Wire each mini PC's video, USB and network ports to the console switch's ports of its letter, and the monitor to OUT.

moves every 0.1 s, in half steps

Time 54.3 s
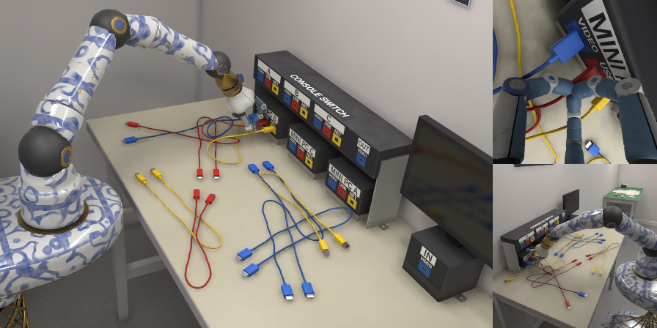C532 R522719642548585524576475440000t500490633i504502630m491503633e428632591

R519500505
R522500505
R526500507
R529500508
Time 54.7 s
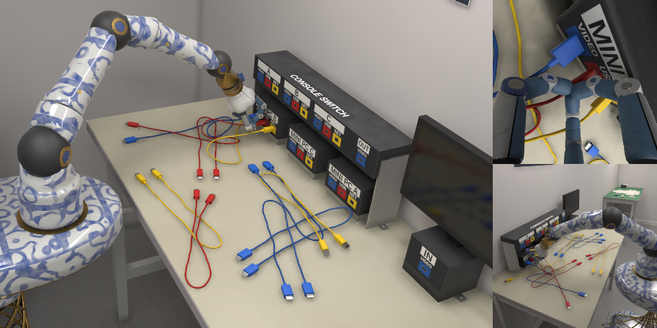C532 R523719643547585524576475440001t500489633i504501629m491502633e429633591

R532500505
R532498508
R504504502500500500500
hold
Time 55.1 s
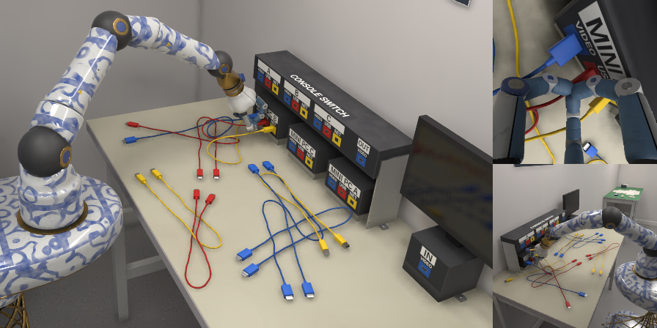C532 R523719643547585524576475441000t500490633i504502629m491503633e429633591

hold
hold
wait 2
R507502502t500511492i493496494m514494489
R504500502t500504496i500500499m506498494
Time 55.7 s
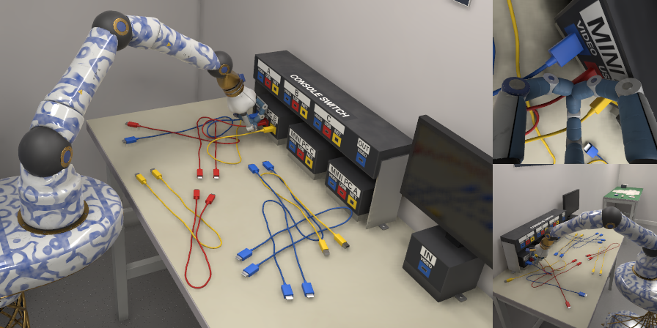C532 R523720643547585524576475441000t500490633i504502629m491503633e429633591

R500500500t500496499i508505502m497503498
R493498495t500493500i511506504m494505500
R484492490t500492500i511507504m493505500
R473482486i508505503m495504501
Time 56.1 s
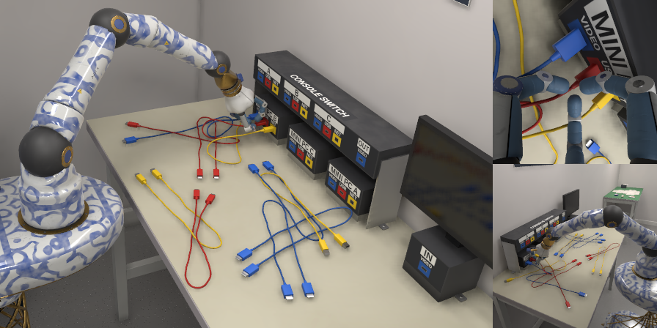C532 R521719641547585524576475440017t500483632i514508632m486508632e427631591

R461466480t500499500i503502501m498501500
R452456472500498500500i500499500
R463456450498482501500
R482462425497462502500
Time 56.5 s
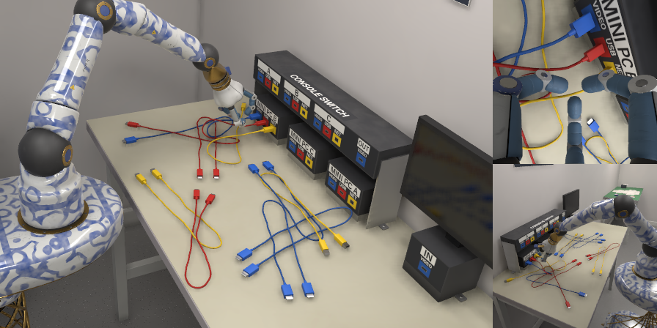C532 R512710634545585528581475448019t500483633i516508633m484509632e421620583

R511476404497442502500i499500500
R533486397497426502500
R545488393497418502500e596482383
R545488393497416502500e583504411
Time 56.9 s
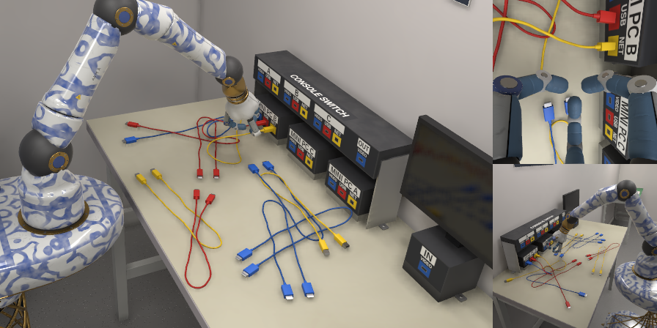C532 R518707613525586544597475496018t500483633i515509633m484508632e438610558

R544488394498414501500e581520431
R546490394498414501500
R544494398498420501500
R541496404498424501500
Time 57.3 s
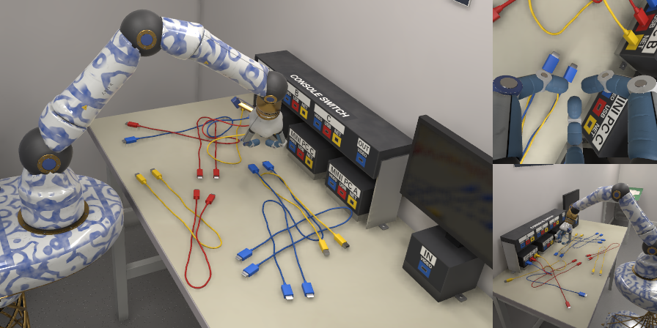C532 R526705592496587549582475551018t500483633i515509633m484508632e454616545

R534500417498434501500
R527506438497448500500
R516518472497468500500
R506528498500484500500
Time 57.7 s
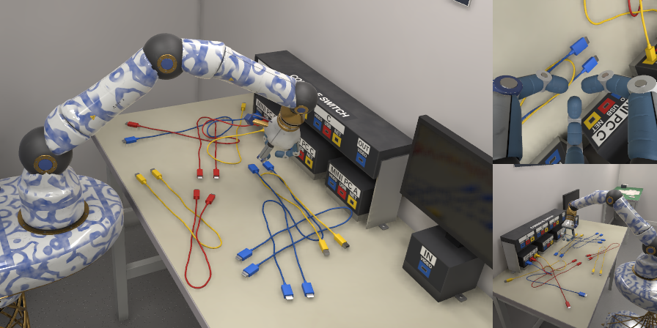C532 R530708581480587544561476575018t500483633i515509633m484508632e466626541

R499520506
R500506503500500500500
hold
R500500500
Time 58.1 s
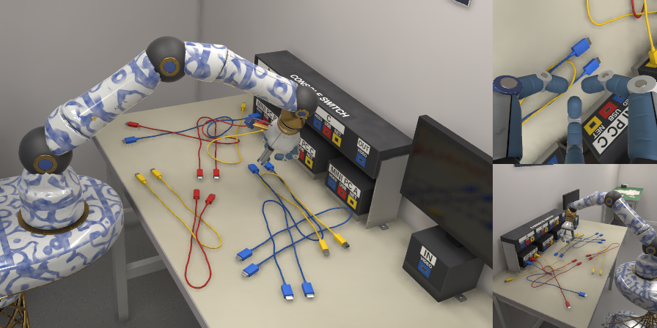C532 R530709582479587544560476576018t500483633i515509633m484508632e467628541

R500500500t500497500i503502500m498502500
R502510512t500494500i505503500m496503500
R503522526500498500500
R505536542500494500500
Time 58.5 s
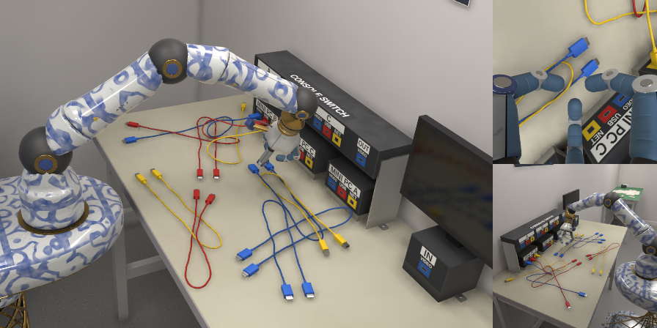C532 R530712585479587544559476577028t500477633i519511633m481511632e468629542

R507546553501492502500
R508550558503492500500
R507548553502494499500m499500500
R502538542502496499500
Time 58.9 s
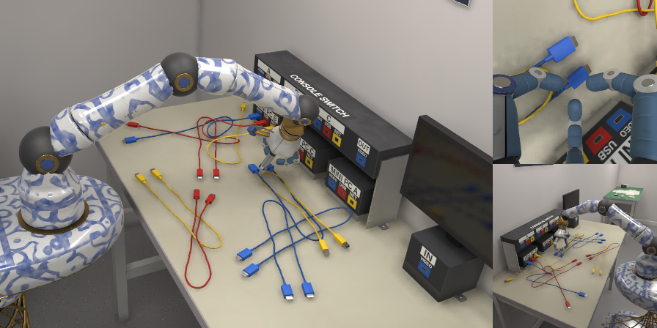C532 R532723597476587543555476580030t500477633i520511633m480511632e473639548

R500526526
R498518514
R497518510500500500500
R498516507
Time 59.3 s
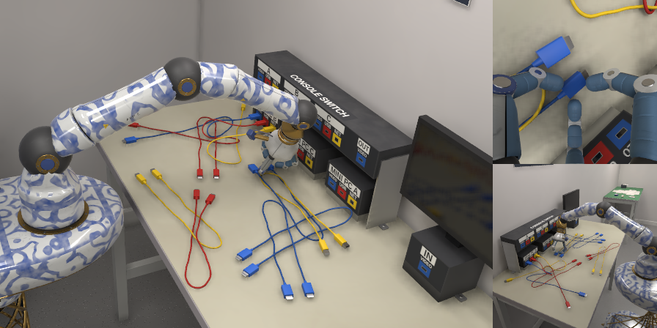C532 R531727600476587543555475580030t500477633i520511633m480511632e474643550

R498514504
R497510502
hold
R498506504
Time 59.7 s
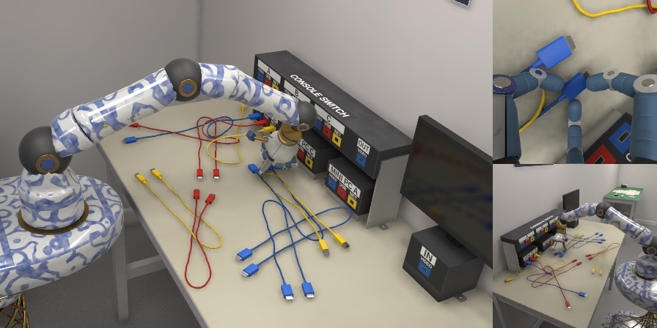C532 R531728600476587543555476580030t500477632i520511633m480511632e475643551

hold
R500506503t500500501
R503508495
R509510485
R513508477t500499501
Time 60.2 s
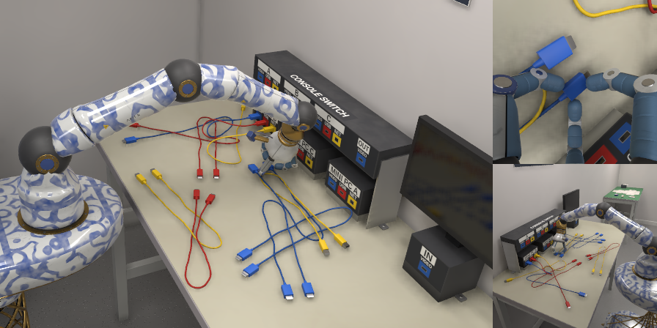C532 R531728600475587543555476580029t500478632i520511633m480512632e475644550

R517508474t500502501i497498500m502499501
R515508478502498499500t500503501i496497500m503497501
R508508488i496497500m503497501
R503508498t500499501i498499499m501498500
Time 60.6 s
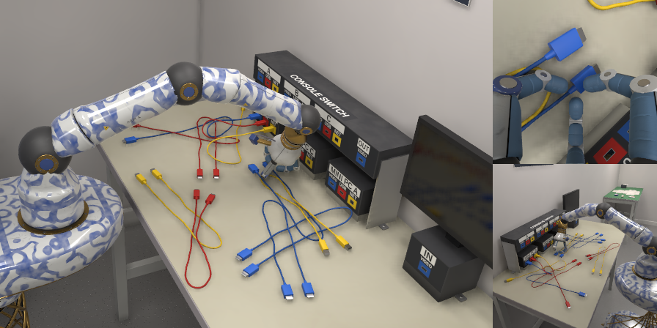C532 R533728597475587543555476580021t500483632i516509633m484511632e476645549

R502508499t500504498i493496496m505495496
R502510499t500508496i489494492m510493493
R504510499t500509495i488493491m512492491
R506510501t500508496i491495494m509495494
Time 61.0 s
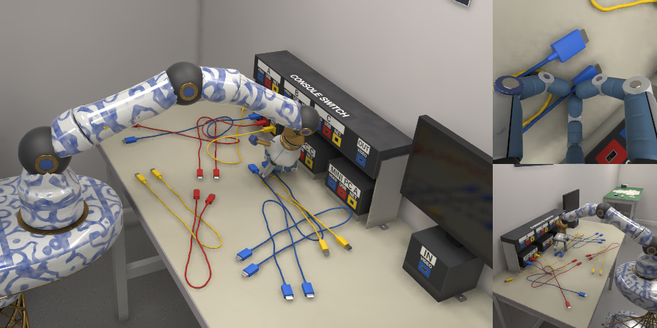C532 R533729596475587543555476580004t500487629i507504626m492505627e476645549

Rt500507498i495497499m505497498
Ri495498499m505498498
Rt500504500i497499501m504499500
Rt500502501i499501502m501500502
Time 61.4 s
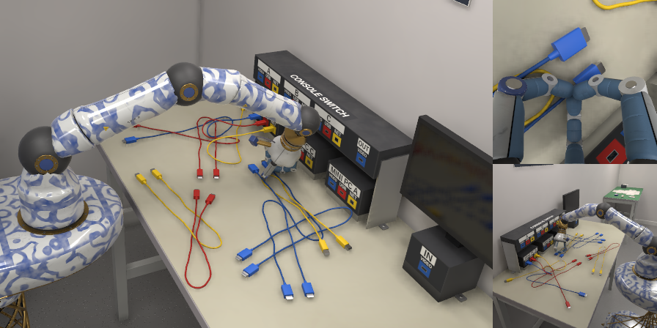C532 R533729596476587543555476580000t500490629i506502627m493503628e476645549

Rt500501502i501502503m499502503
Rt500501501m500501502
Rt500502500i500501501m501501501
Rt500503499i499500500m502500500
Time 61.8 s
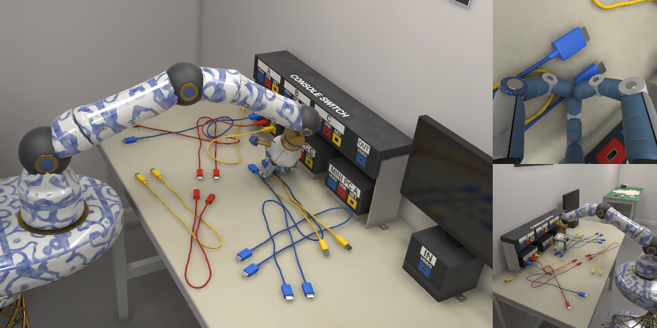C532 R533729596476587543555476580001t500489631i506503628m493503629e476645549

Rt500504499i498499500
R501506504t500504498i497499499m503499499
Rt500505498i496499499m504499499
Rt500505497i496498498m505498498
R501500502500500500500t500506497i495498498
Rt500507497i494497497m506497497
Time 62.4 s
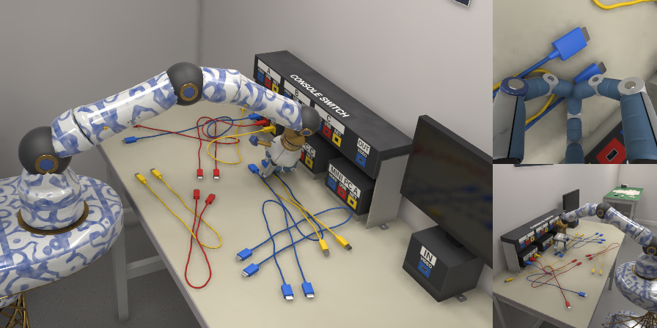C532 R533729596476587543555476580000t500490631i506503629m494503629e476645549

R501502502
Rt500504499i497499499m503499499
Rt500502499i498500500m501500500
Ri498499500m502500500
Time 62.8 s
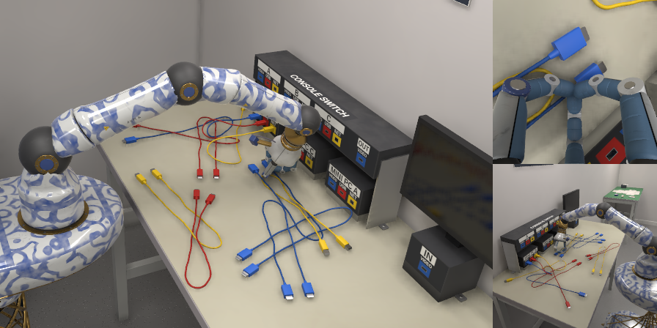C532 R533729596476587543555476580000t500491631i506503630m494503630e476645549

R502504506t500499501i500500503m501500502
R503500508502498499500i498499503m502499502
R502490503
R503478498i497499501m504499501
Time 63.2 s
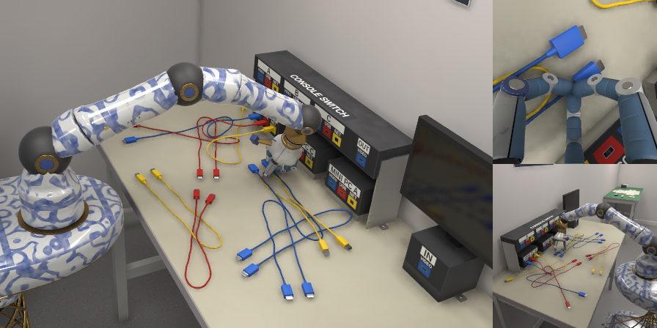C532 R534728597476587544554475580000t500489633i506502632m493502633e476645549

R505464493i495498500m501501500
R507456489
R505460491t500504498i495498497m506498496
R502474493t500508495i491496492m512495491
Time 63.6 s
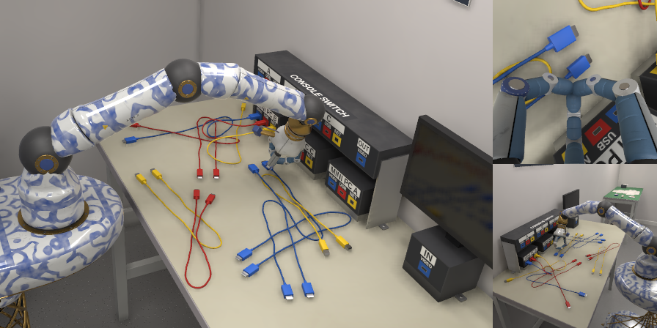C532 R535720595476587544554475580000t500490633i505502634m492503634e475642547

Rt500511492i486493487m517492487
Rt500511492m517492486
Rm515493487
R500498500t500505496i491495492m510495492
R499494498t500501499i497498497m504499497
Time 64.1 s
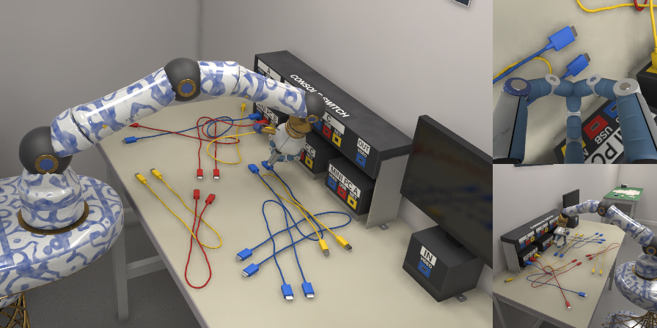C532 R535718594476587544554475580000t500492632i505502633m494502633e475642547

R499492498t500500499i498499498m503499498
hold
hold
Rt500501499
Ri498498498
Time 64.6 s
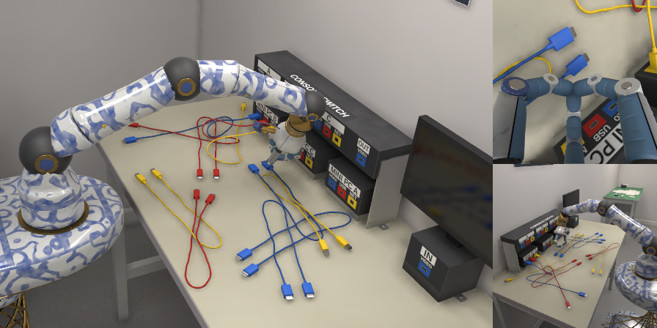C532 R535717594476587544554475580000t500490632i506502633m493502633e475641547

R503496498t500501499i499499498m502499497
R507486492497500500500t500497500i503502499m497502499
R513476484t500493500i509505499m492505499
R518466478496498498500t500492500i511506500m490506500
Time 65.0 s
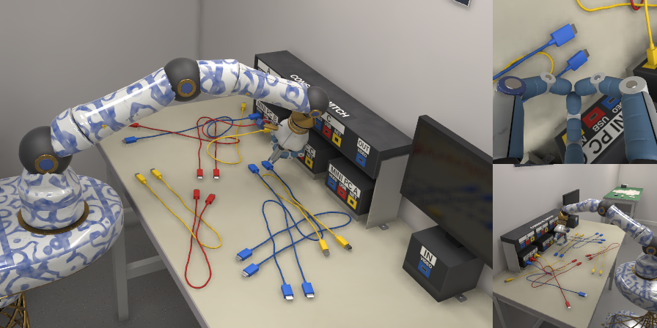C532 R537714592476587542554476581009t500485632i511505632m489505632e475641546

R521466475495496497500t500495501i508505501
R516472482m496503501
R511480488m499501500
Ri500501500
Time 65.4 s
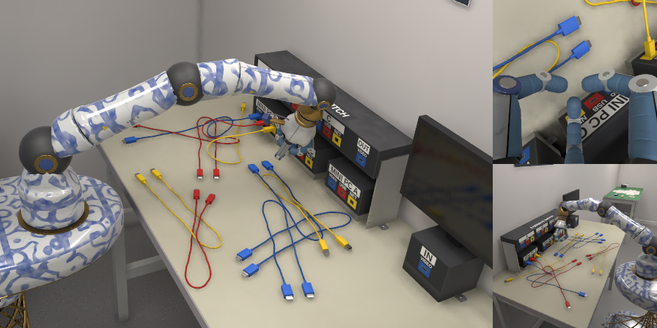C532 R540709588477589540552477582020t500482633i516508633m483508633e476643545

Rm501500500
Ri499500500
hold
Ri499500500m501500500
R499500498t500501500
R489500493500502500500
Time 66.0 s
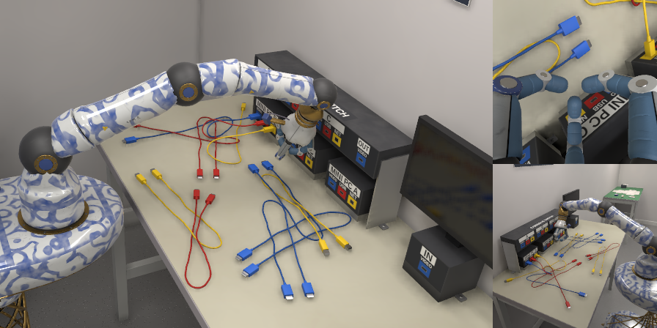C532 R540709588476589540552477582019t500482633i515509632m485508633e476643545

R479500486500504500500
R464498477502508499500
R456500471503512500500
R458500472501510502500
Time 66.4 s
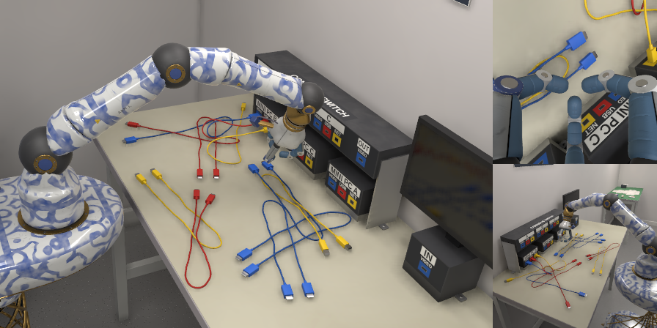C532 R532709583479588543558476578018t500483633i515509632m485508632e470632542

R467500478500508503500
R483500488
hold
hold
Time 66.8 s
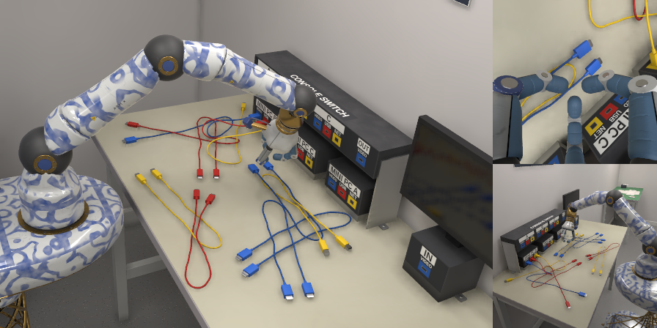C532 R529709581479588543560476576018t500483633i515509632m485508632e466627540

hold
R493508511502504499500t500498500i502501500m498501500
R487520523502512499500t500492500i506504500m494504500
R479534537501520502500
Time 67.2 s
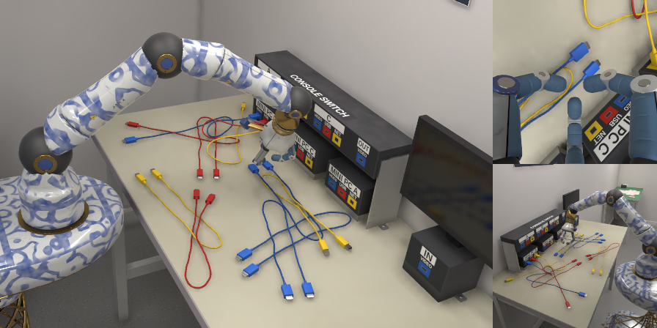C532 R527712585482588545564476573026t500478633i518511632m482510632e465626541

R474544548501524502500
R473546552503526500500
R471546551502526499500
R479538537502520499500
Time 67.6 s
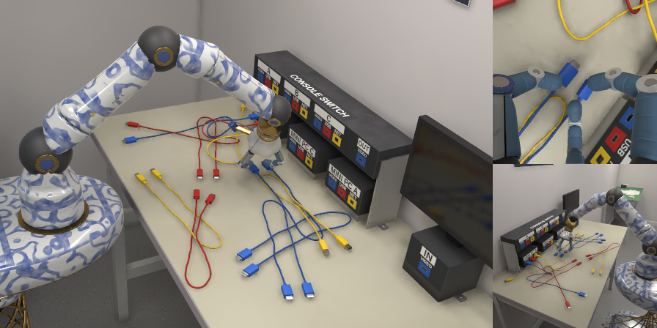C532 R522722595490587548576475560033t500475633i521513632m479512633e463624545

R486528524502514499500
R491520515
R493518511
R496516508
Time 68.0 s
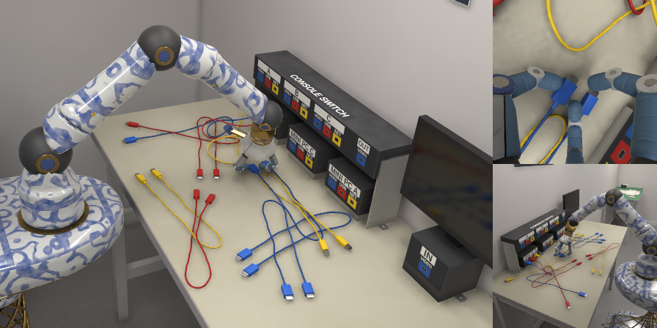C532 R520726599493587549579475556033t500475633i521513633m479512633e462624546

R498516507
hold
hold
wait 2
R502502493500494500500
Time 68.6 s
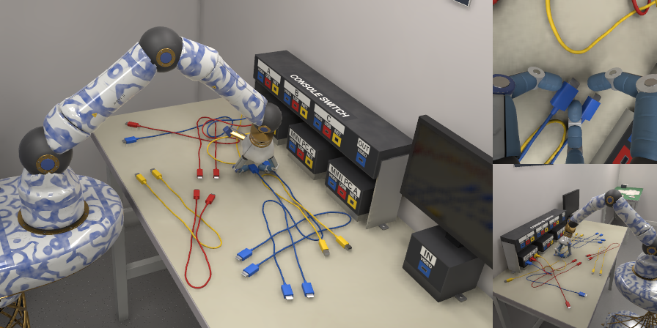C532 R520728599493587549579475556033t500475632i521513633m479512633e463625547

R506502485500486500500t500501500i499499500
R509502480500480500500
R508502478500478500500i500499500
R510502477500478500500i499500500m501499500
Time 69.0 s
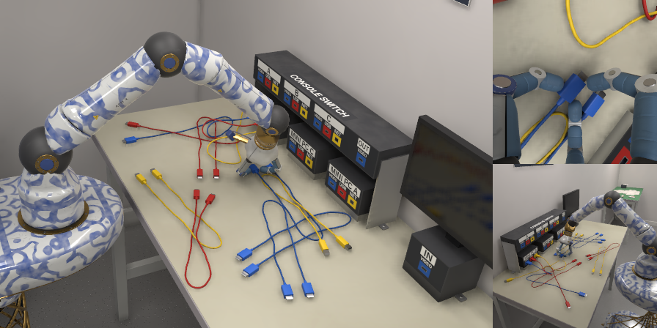C532 R521728596486587548571475566031t500477632i521512632m479512632e466627545

R510502477500478500500t500500501
R509502480500478500500
R508502481500482500500t500502501i498499500m502498500
R504502489500490500500t500504500i496497500m504497500
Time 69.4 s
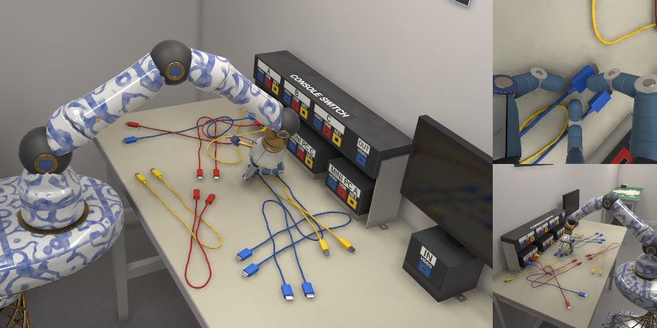C532 R522728592479587545561475576028t500478632i520512632m481511632e469631544

R500502497t500504500
R500502503t500499500i500499500m500499500
R498504504t500502499i497498498m504497498
R498504504t500506496i492495494m509494494
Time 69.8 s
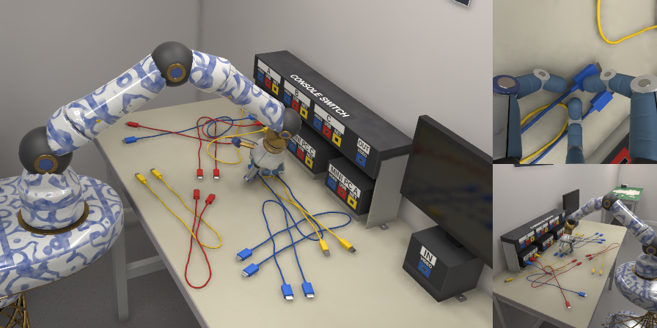C532 R523728591479587545559475577023t500481632i517509632m483510632e469631544

R498506504t500510495i487493491m513492491
Rt500507497i491495495m509494494
Rt500505498i494497497m506496497
Rt500503500i497499501m504498500
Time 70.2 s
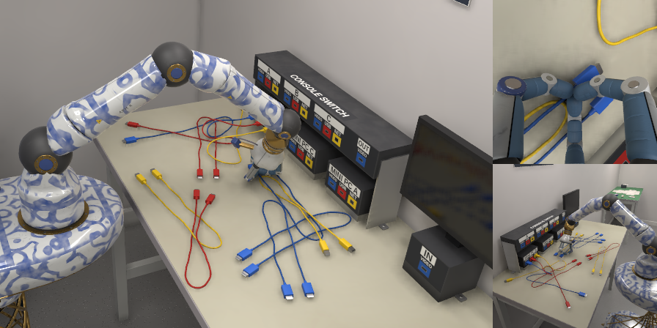C532 R522729592479587545559475577001t500489628i507503626m493504626e469632544

Rt500500502i500501503m501500502
Rt500499503i502502504m499501503
Rt500500502i501501503
Ri500500502m501500502
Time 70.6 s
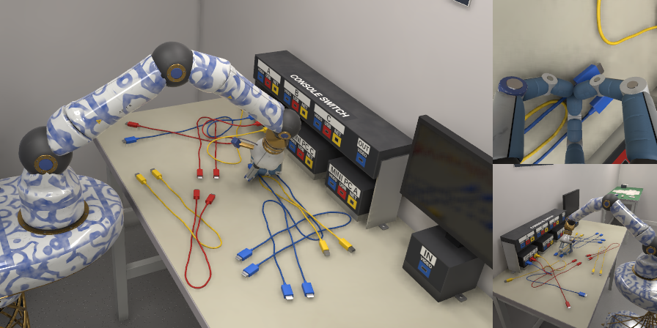C532 R522729591479587545559475576001t500489631i507504628m493504628e469632544

Rt500502499i499500501m502499501
Rt500503499i498499500m503499500
Rt500504498i497499499m504499499
R500500500i496498499m504498498
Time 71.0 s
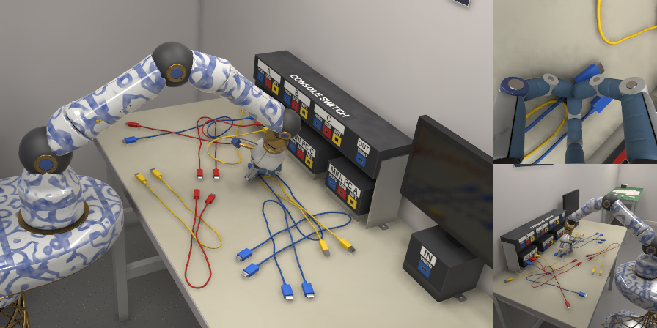C532 R523729591479587545559475576000t500490631i507503628m494503629e469632544

Rt500505498i495498499m505497498
Rt500503499i496498499m504498499
Rt500501500i499500501m501499500
Rt500502499
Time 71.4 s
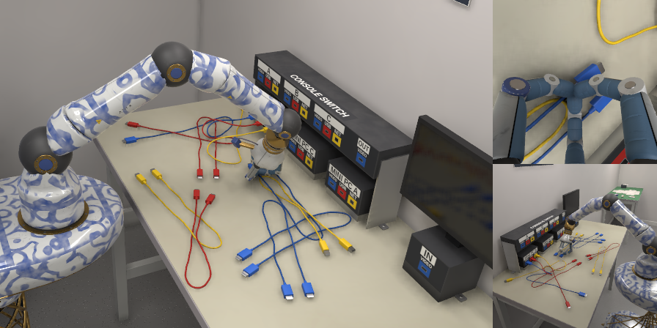C532 R523729591479587545559475576000t500491631i506503630m494503630e469632544

Ri498499500m502499500
Rt500502499
R500504503
R501508504t500503499i497499499m503499499
